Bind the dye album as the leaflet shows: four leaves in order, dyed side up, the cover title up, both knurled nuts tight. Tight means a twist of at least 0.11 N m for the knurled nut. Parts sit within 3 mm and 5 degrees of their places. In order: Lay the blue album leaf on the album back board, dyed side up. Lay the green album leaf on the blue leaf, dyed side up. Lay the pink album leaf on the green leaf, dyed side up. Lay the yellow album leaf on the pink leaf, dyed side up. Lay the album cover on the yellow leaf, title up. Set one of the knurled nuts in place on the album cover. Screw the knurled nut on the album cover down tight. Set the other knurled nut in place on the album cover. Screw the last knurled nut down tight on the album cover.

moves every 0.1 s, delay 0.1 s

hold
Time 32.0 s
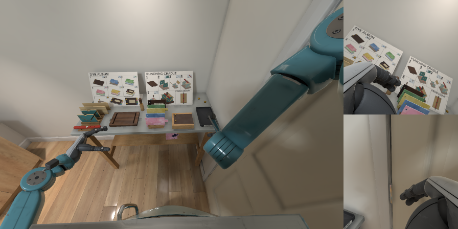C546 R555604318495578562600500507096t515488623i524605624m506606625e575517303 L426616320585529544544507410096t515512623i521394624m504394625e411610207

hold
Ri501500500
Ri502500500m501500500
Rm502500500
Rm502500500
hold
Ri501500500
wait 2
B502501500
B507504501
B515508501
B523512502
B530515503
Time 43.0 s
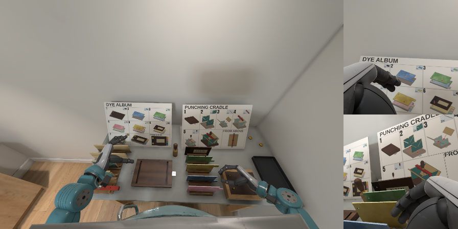C546 R562656293413550502502500600018t515530624i524564626m506563625e591607203 L450626312558563551542530415096t515512623i521394624m504394625e427610195

hold
R501500499
hold
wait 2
R493504500499500500500t500505500i500494500m500495500
R486508501
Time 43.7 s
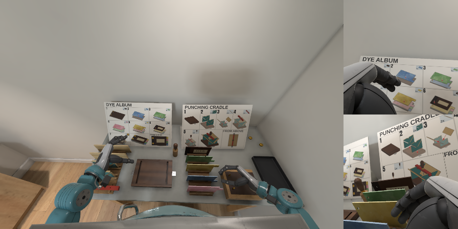C546 R562656292413550501502501600017t515531624i524563626m506562625e590607203 L450626312558563551542530415096t515512623i521394624m504394625e426610195

R483510501t500505500i500493500m500495500
R485510501t500505500i500493500m500495500
R490506500t500504500i500493500m500495500
Rt500504500i500494499m500495500
Rt500505500i500497499m500495500
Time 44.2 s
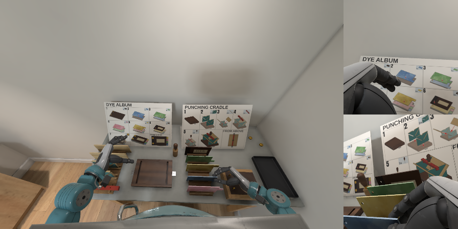C546 R556660293413550501502501600002t515538624i524554627m506555626e587609204 L450626312558563551542530415096t515512623i521394624m504394625e427610195

Rt500505500m500500499
Rt500504498i499495498m500497498
R500499499t501510495i498491497m499494496
R500492500t502516493i496488496m499490495
R501482500t502517493
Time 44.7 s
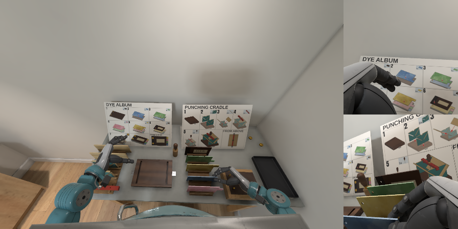C546 R555660292413550501502501600000t515540624i525553626m506554625e587609203 L450626312558563551542530415096t515512623i521394624m504394625e427610195

R507472500496501499500
R513467500490502499500
R522465501482503498500
R530464502475503498500
R535464502471504497500
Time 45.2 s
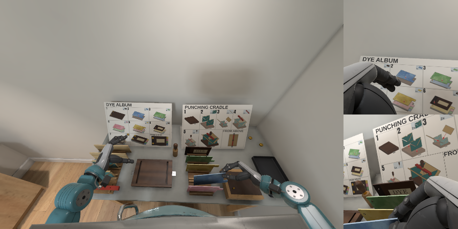C546 R563644292415552494505520598000t515540624i523552626m506553625e598601201 L450626312558563551542530415096t515512623i521394624m504394625e427610195

R536466502470504497500
R536471503470504497500
R535478505470504497500
R534492506470504497500
R534505507471504497500
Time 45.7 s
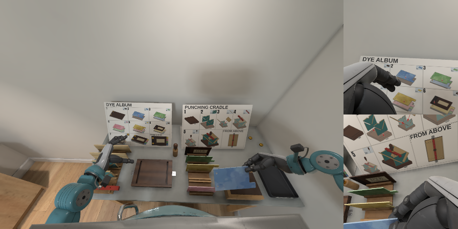C546 R582629293417548472515567572000t515540624i523552626m506553625e622584214 L450626312558563551542530415096t515512623i521394624m504394625e426610195

R534519509472504496500
R534529510473504496500
R533535510473504496500e490517548
R531538510474504496500
R527535508476503496500
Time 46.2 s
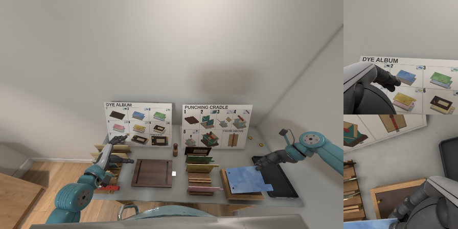C546 R600642297416534457523593528000t515540624i523552626m506553625e627581239 L450626312558563551542530415096t515512623i521394624m504394625e427610195

R525529505479502497500
R517519502486501498500
R507508501
hold
hold
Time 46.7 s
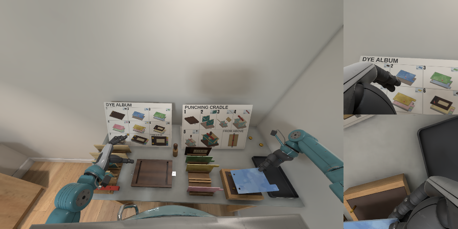C546 R609651299416525452527596502000t515540624i523552626m506553625e617587260 L450626312558563551542530415096t515512623i521394624m504394625e427610195

Rm499493497
R500501500500500499500
R500502500
R499505500499502498500
R499508501499504497500
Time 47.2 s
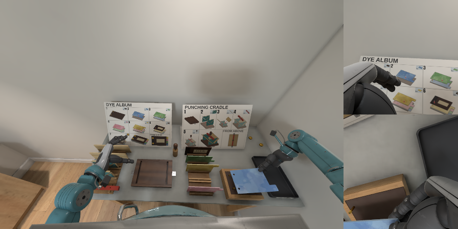C546 R609652299416526452528596502000t515540624i523552626m506553625e617587260 L450626312558563551542530415096t515512623i521394624m504394625e426610195

R500510501499504497500
R500510501499504497500
R499509501499503498500
R499508501499502499500
R499507501
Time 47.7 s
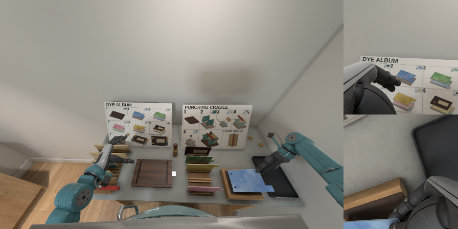C546 R609657300414529457533594498000t515540624i523552626m506553625e616589260 L450626312558563551542530415096t515512623i521394624m504394625e426610195

R500507500
R500507500
R499508500
R499508500
R500507499
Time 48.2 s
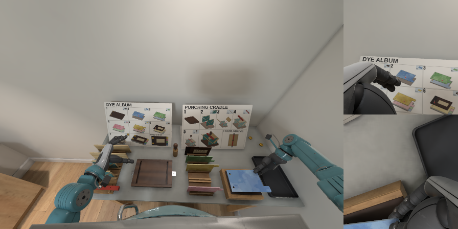C546 R608661300414529457533594498000t515540624i523552626m506553625e614590263 L450626312558563551542530415096t515512623i521394624m504394625e426610195

R500505500
hold
R500500500500500499500
hold
R500500500
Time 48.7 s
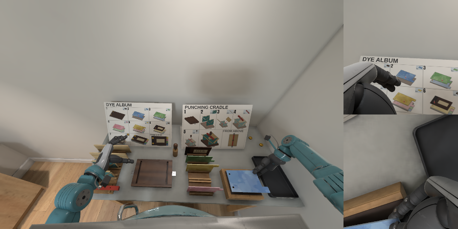C546 R608663299415529457533594498000t515540624i523551626m506553625e613590264 L450626312558563551542530415096t515512623i521394624m504394625e427610195

hold
hold
hold
R500500501
hold
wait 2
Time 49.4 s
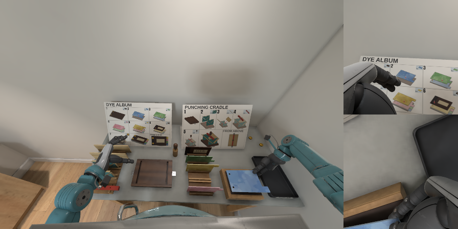C546 R608663300415529457534594498000t514540624i523551626m506553625e612590264 L450626312558563551542530415096t515512623i521394624m504394625e427610195

R500496500
R500492500
R500489500
R500489500
R500490500
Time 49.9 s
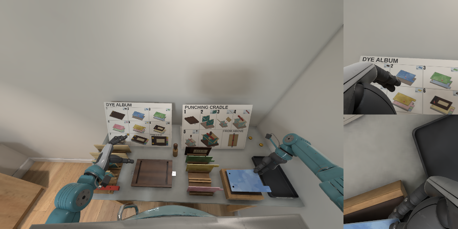C546 R608659300415530457534594498000t515540624i523551626m506553625e615589261 L450626312558563551542530415096t515512623i521394624m504394625e426610195

R500492500500500499500
R501495500
hold
hold
R500499500499499498500
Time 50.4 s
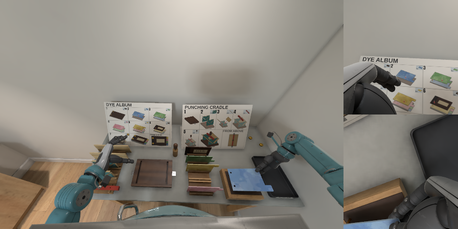C546 R608657300415531457535594498000t515540624i523551626m506553625e616589259 L450626312558563551542530415096t515512623i521394624m504394625e426610195

R500499500499498495500t502516494m500492496
R500501500499498495500
R500504500
R500505500
R500506500
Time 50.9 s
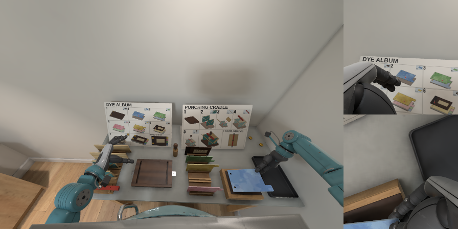C546 R609657300418535455540592497000t514540624i523551626m506553625e617588259 L450626312558563551542530415096t515512623i521394624m504394625e427610195

R500507500
R499508500
R499508500
R500507500
R500504500500499499500
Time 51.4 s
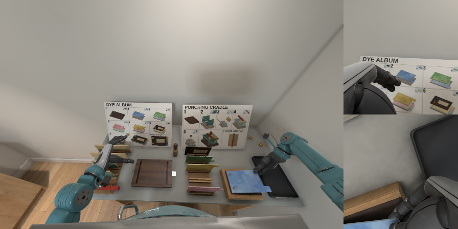C546 R608661300418534455540592497000t514540624i523551626m506553625e615590261 L450626312558563551542530415096t515512623i521394624m504394625e427610195

hold
hold
hold
hold
R500502499499500497500t502512496i499492497m499494497
R499503499499499494500t500504499i500497499m500498499
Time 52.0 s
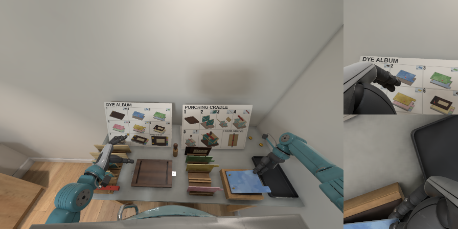C546 R608662300419536454541591498000t514540624i523551626m506553625e614590261 L450626312558563551542530415096t515512623i521394624m504394625e426610195

R498503499500498491500t500499500i500501500m500501500
R500502499500498490500t500499500m500501500
R505501499500499493500t500498499i500503500m500502499
R511500500500499496500i500503500m500502499
R516500500t500494500i499507500m500505500
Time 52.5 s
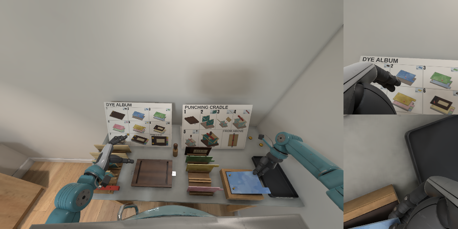C546 R611664299426547452554584499003t514537624i524554626m506556625e616589258 L450626312558563551542530415096t515512623i521394624m504394625e427610195

R516499499t501492501i500512501m500508500
R509490499504499501500t501494501i500508500m500506500
R501480502509498502500
R495480506515496504500i500500499
R491485511520494506500
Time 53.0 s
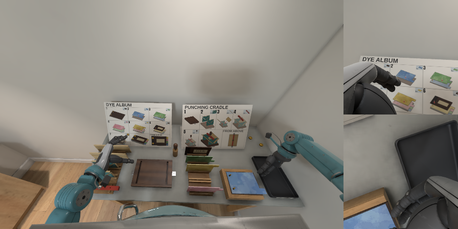C546 R614659300426550454553585507018t515531624i523564626m506563625e619587255 L450626312558563551542530415096t515512623i521394624m504394625e426610195

R490490515523493506500
R490494517525493507500
R488495517526493508500e505498481
R487495517527493508500
R484495517528493507500
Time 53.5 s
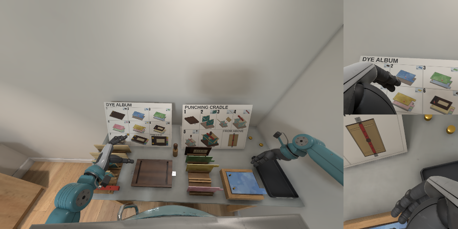C546 R608654310424558470536575555018t515530624i523563626m506563625e625584242 L450626312558563551542530415096t515512623i521394624m504394625e426610195

R481496516528492507500
R477497513526492507500
R474497510524493507500
R470497507522494506500
R466497504521495506500
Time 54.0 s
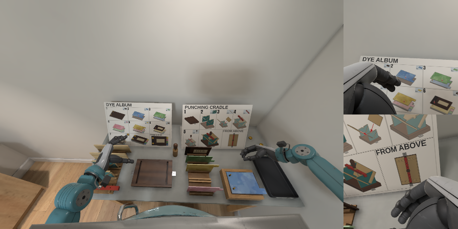C546 R596652316421559486520548586018t515530624i523563626m506563625e621591234 L450626312558563551542530415096t515512623i521394624m504394625e426610195

R459497502522494506500
R453498501522494506500
R453500500521494506500
R456504500519495506500
R464510500514496504500
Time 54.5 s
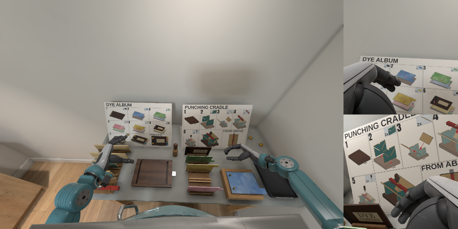C546 R571652318415552500506509599018t515530624i523563626m506563625e605605225 L450626312558563551542530415096t515512623i521394624m504394625e427610195

R473514501509497503500
R485511501505498502500
R494504500
hold
hold
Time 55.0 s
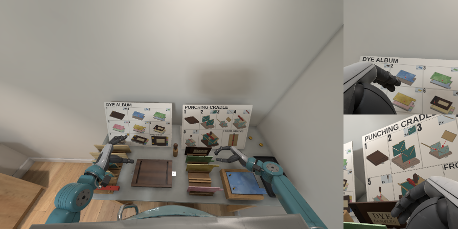C546 R563655318413550502503500600018t515530624i523563626m506563625e598610226 L450626312558563551542530415096t515512623i521394624m504394625e427610195

hold
hold
hold
R501500499
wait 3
R493505501t500505500i500495500m500495500
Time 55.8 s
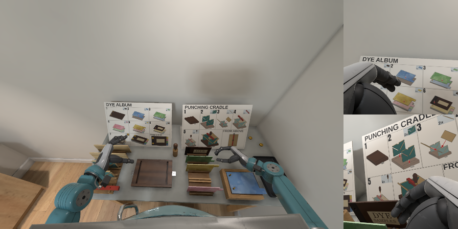C546 R564655318413550502503500600018t515530624i523563626m506563625e598610225 L450626312558563551542530415096t515512623i521394624m504394625e426610195

R485509501
R482511501t500505500i500494500m500495500
R483510501t500505500i500494500m500495500
R489506500t500505500i500494500m500495500
R497502500t500505500i500494500m500495500
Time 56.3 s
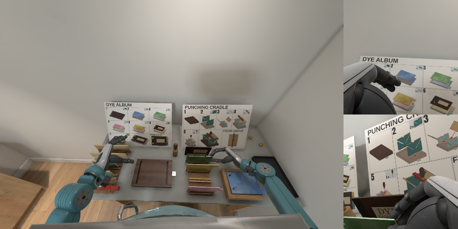C546 R557660318413550502503500600007t515536625i523557626m506558625e594612226 L450626312558563551542530415096t515512623i521394624m504394625e427610195

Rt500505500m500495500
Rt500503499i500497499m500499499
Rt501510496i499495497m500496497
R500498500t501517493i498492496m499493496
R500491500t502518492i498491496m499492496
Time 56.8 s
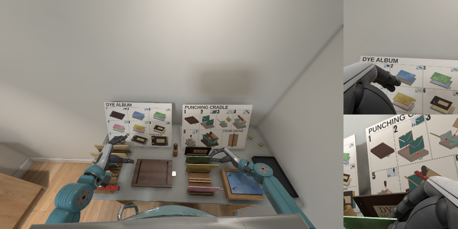C546 R556660318413550502503500600000t515539625i524552626m506554625e593612226 L450626312558563551542530415096t515512623i521394624m504394625e427610195

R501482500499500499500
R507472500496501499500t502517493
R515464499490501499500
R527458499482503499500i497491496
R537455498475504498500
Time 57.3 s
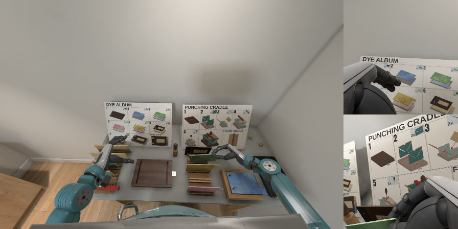C546 R561647318414552498504511599000t515540624i525552625m506553625e607603224 L450626312558563551542530415096t515512623i521394624m504394625e427610195

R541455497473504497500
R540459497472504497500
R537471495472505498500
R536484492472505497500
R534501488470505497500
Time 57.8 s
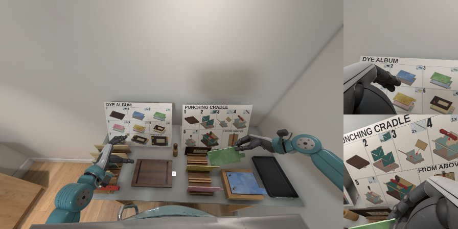C546 R580628315416552482513552584000t515540624i524552625m506554625e625585231 L450626312558563551542530415096t515512623i521394624m504394625e426610195

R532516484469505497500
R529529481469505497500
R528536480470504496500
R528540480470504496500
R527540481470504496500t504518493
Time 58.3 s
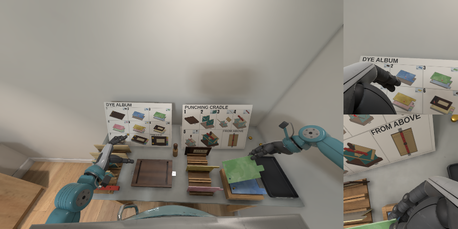C546 R597637306416541463524587543000t514540624i524551625m506554625e628579242 L450626312558563551542530415096t515512623i521394624m504394625e427610195

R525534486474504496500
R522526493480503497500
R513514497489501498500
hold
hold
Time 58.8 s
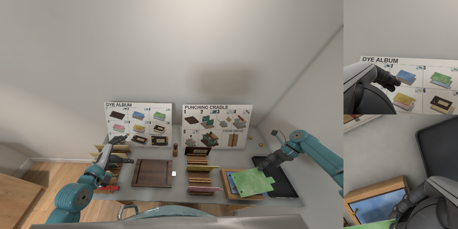C546 R609651299415527455530595502000t515540624i524551625m506554625e619586258 L450626312558563551542530415096t515512623i521394624m504394625e427610195

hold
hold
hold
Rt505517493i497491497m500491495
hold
